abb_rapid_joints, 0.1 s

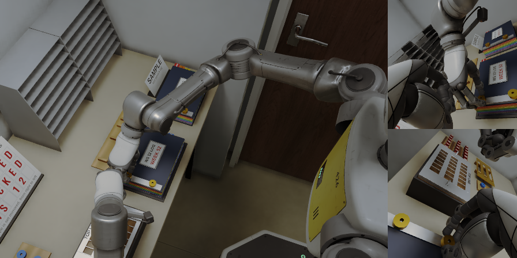R joints 58 36 -64 96 76 -55 -16, 636 -12 66, -1 -2 -100, 18 98 -2, 12, tips 16 37 133, 26 65 135, 7 64 134, -11 45 61. L joints 82 62 -109 106 -12 -1 98, 618 90 161, 13 -23 -96, -49 83 -27, 0, tips 25 -68 93, 24 -58 110, 6 -43 69, -11 -41 63. Torso joints 776. Base. Camera 346 483 1128, 12 -56 -82, -95 -31 8
T_ROB_R: MoveAbsJ [57.8,35.9,-63.9,95.5,76.2,-54.7,-16.0], vmax, fine, tool0;
T_ROB_R: g_MoveTo 11.5;
T_ROB_R: Set_thumb [16.4,36.8,133.4];
T_ROB_R: Set_index [26.4,65.0,134.8];
T_ROB_R: Set_middle [6.9,64.0,134.4];
T_ROB_R: Set_ring [-10.5,45.2,61.1];
T_ROB_L: MoveAbsJ [82.1,61.9,-109.4,106.3,-12.1,-0.8,98.4], vmax, fine, tool0;
T_ROB_L: g_MoveTo 0.0;
T_ROB_L: Set_thumb [25.2,-68.2,93.3];
T_ROB_L: Set_index [23.8,-57.9,109.8];
T_ROB_L: Set_middle [5.8,-43.2,69.2];
T_ROB_L: Set_ring [-10.9,-41.1,63.0];
Set_torso [776.4];
Set_base [0.0,0.0,0.0];

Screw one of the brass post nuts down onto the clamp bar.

T_ROB_R: MoveAbsJ [50.1,34.4,-61.7,103.3,46.0,-58.9,23.1], vmax, fine, tool0;
T_ROB_R: g_MoveTo 0.0;
T_ROB_R: Set_thumb [17.3,57.6,125.4];
T_ROB_R: Set_index [23.6,54.1,131.0];
T_ROB_R: Set_middle [6.5,55.2,130.3];
T_ROB_R: Set_ring [-11.0,45.8,60.5];
T_ROB_L: MoveAbsJ [81.9,61.8,-109.3,106.3,-12.1,-0.8,98.3], vmax, fine, tool0;
T_ROB_L: Set_thumb [24.2,-66.2,101.4];
T_ROB_L: Set_index [23.0,-50.1,75.4];
T_ROB_L: Set_middle [5.9,-43.1,69.3];
Set_torso [777.4];
Set_base [-0.1,-0.1,0.0];
